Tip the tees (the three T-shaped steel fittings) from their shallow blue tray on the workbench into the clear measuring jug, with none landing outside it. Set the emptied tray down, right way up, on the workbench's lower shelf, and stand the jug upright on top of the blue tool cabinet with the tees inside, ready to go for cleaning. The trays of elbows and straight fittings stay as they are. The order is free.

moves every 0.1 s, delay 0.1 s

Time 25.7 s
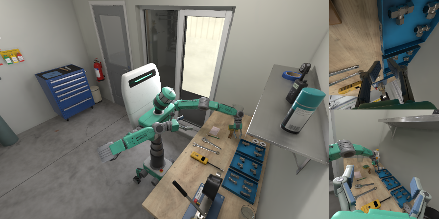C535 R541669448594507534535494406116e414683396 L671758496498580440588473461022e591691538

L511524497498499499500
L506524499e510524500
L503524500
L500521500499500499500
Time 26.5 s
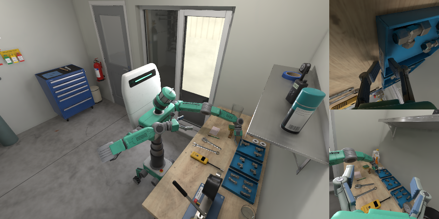C535 R541669448594507534535494406116e414683396 L677777494500578438588470463022e598705539

hold
hold
L500501501500500500478
hold
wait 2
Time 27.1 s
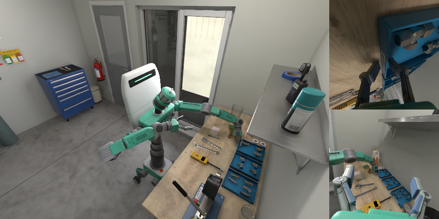C535 R541669448594507534535494406116e414683396 L677778494501578437588470463022e598705540

hold
L499499501
hold
hold
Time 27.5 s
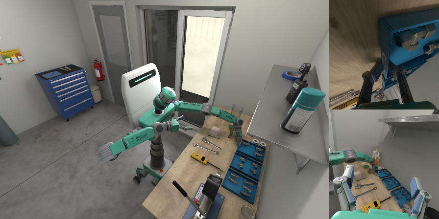C535 R541669448594507534535494406116e414683396 L677779494500578438588470463004e598706540

L499495502
L499491502
L499484501
L499478501
L499473501
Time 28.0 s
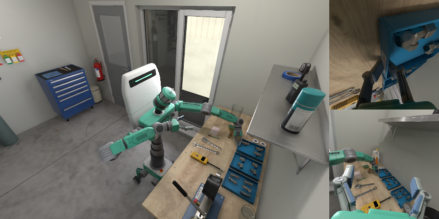C535 R542669448594507534535494406116e414683396 L677777494499579438589472463004e598705540

L498470502e495489498
L498472502
L498478502499500497500
L499487501
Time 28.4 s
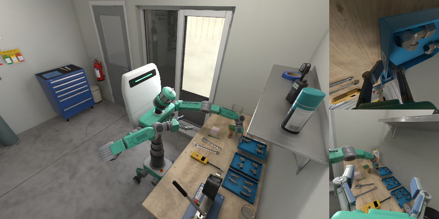C535 R541669448594507534535494406116e414683396 L677766494499579438588472463004e596699539

hold
hold
L500497501498500497500
hold
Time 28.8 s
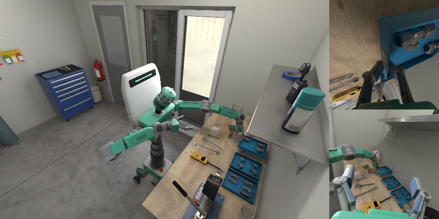C535 R541669448594507534535494406116e414683396 L677764494499579438588472463004e595698539

L499496502
hold
L498495502499500497500
L493487505
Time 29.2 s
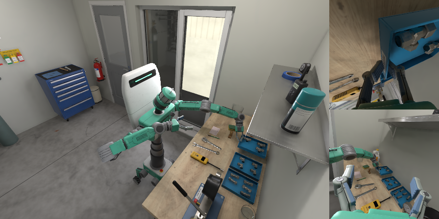C535 R541669448594507534535494406116e414683396 L677764494500578438588471463004e595697539

L486476510500500498500
L479467515502501498500
L476462519504501499500
L475459520507502501500e481476495
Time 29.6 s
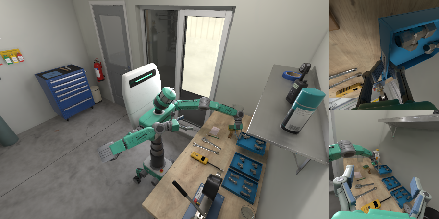C535 R542669448594507534535494406116e414683396 L672756498500580439588471462004e590688539

R499499501 L475458522510502502500
L476460522511501502500
L478460523511501502500
L480462525511502502500
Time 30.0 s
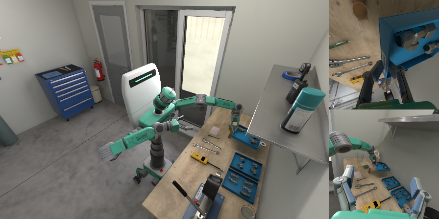C535 R541669448594507534535494406116e414683396 L661740507495587452589482457004e580677537

L483463527511501502500
L485465529511501502500e494493500
L487466530511502501500e498495501
L490468532512501501500e501491509
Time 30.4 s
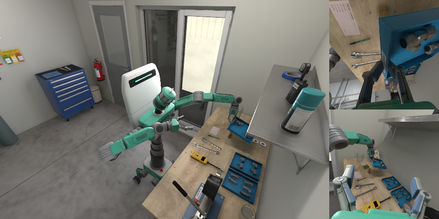C535 R541669448594507534535494406116e414683396 L653725518488594468589495454004e574672537

L492469535511501502500e504489515
L495471538511501502500e508492515
L498473540511501501500e511497513
L501476542511501501500e514500513
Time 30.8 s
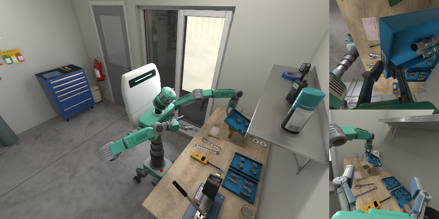C535 R541669448594507534535494406116e414683396 L650713532482598487587510452004e574668542

L504478544511501501500e517502515
L507480547511501500500e518502516
L508481549510502499500e517502517
L510483549508503497500e515500518
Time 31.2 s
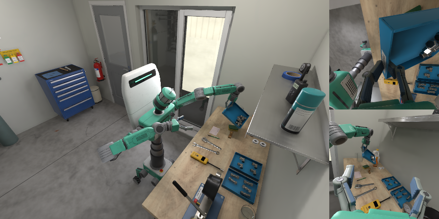C535 R541669448594507534535494406116e415683396 L651704550478597505586522454004e580669548

L513486550507503494500e513499518
L515488550506504492500e510498517
L516489551506505491500e508497517
L517491550506505489500e506496516
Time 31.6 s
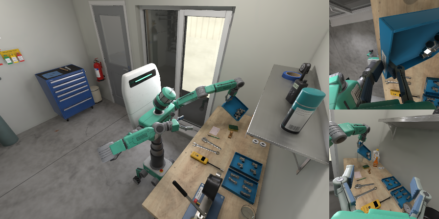C535 R541669448594507534535494406116e415683396 L657699572482597518585525453004e585669556

L518492550506506488500e505495515
L519494549505506488500e505495515
L520495549505506488500e505495516
L521498548504507487500e504496516
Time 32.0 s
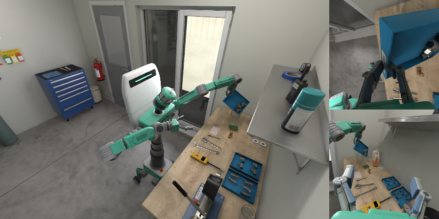C535 R542669448594507534535494406116e415683396 L665697593496596528583519448004e587667563

L521499547504507486500e502496516
L520500544503507485500e501495515
L519501541503508485500e500494514
L518503538503508485500e499493513
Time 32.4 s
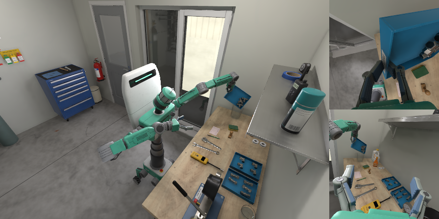C535 R542669448594507534535494406116e415683396 L675698614514593534580509441004e588666571

L517504534503508485500e498493511
L515506529504507485500e498494507
L512507524506506486500e498496502
L509507518508504488500e499498496
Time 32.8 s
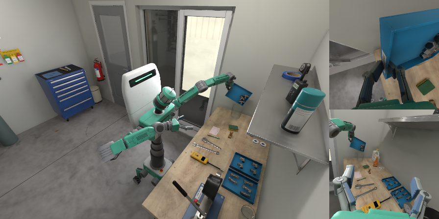C535 R542669448594507534535494406116e415683396 L683702630534587537574500433004e587664576

L507507513508503490500e501501493
L504506507508502492500e502502490
L502505504506501493500e502502491
L500500501e501501495
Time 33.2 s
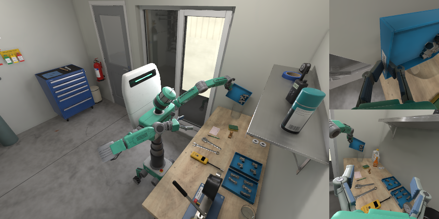C535 R542669448594507534535494406116e415683396 L687707637545577546571501429004e587665573

L498497499500500497500e502500500
L497495499499500497500e501499501
Le501500501
hold
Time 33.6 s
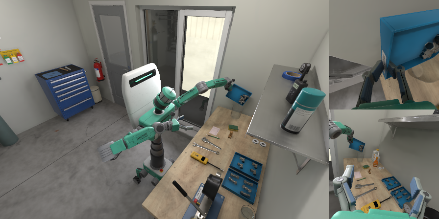C535 R542669448594507534535494406116e414683396 L687708638546574549571503429004e587665571

hold
L498496499
L496497499497499496500
L493499499494498495500
L490501499492497493500
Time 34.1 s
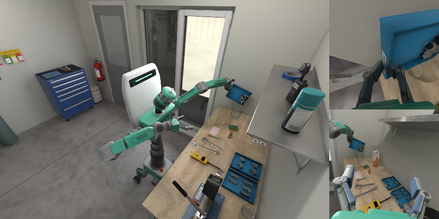C535 R542669448594507534535494406116e414683396 L687709638547575548571500430004e587665571

L487503498490496492500
L486505497488496492500
L486506496487496492500
L486506496488496491500
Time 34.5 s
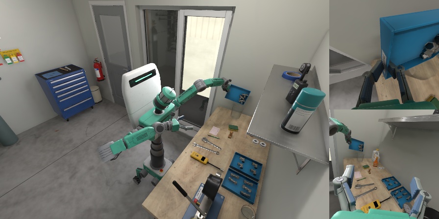C535 R542669448594507534535494406116e415683396 L682712637550577540574485435004e582660572

L486506495489496490500
L486506494491496489500
L487506493492495488500
L489506493493496488500
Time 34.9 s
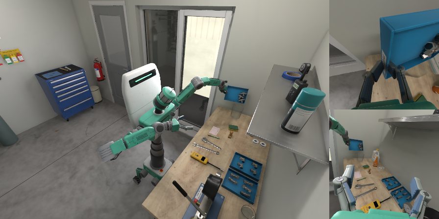C535 R542669448594507534535494406116e415683396 L677717635558575533575467443004e576655575

L491504495494497489500
L493502496495498492500
L496499498
hold
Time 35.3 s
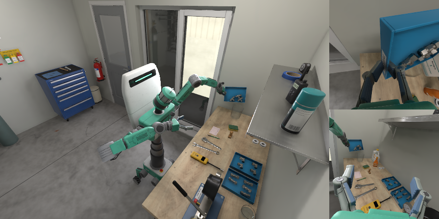C535 R542669448594507534535494407116e415683396 L674720633564570531574455449004e571651577

hold
hold
L493497498497501501500
L489497496494503504500
